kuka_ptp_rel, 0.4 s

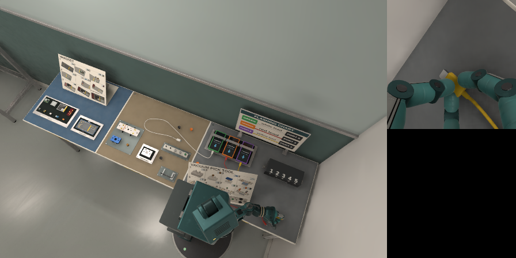R joints -51 -6 79 -106 -40 -67, 442 228 41, 72 15 -68, -67 -15 -73, 8, tips 0 -5 147, 15 9 151, -12 7 152. Torso joints 825. Base. Camera 53 -122 1848, -18 36 -91, 92 38 -3

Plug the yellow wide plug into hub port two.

PTP_REL {A1 1.77, A2 -1.64, A3 4.62, A4 2.41, A5 12.46, A6 -4.68}
GRIP(0.0)
SET_thumb({thumb_x 0.0, thumb_y 3.5, thumb_z -2.6})
SET_index({index_x -6.0, index_y -3.5, index_z -4.7})
SET_middle({middle_x 5.6, middle_y -3.5, middle_z -5.3})
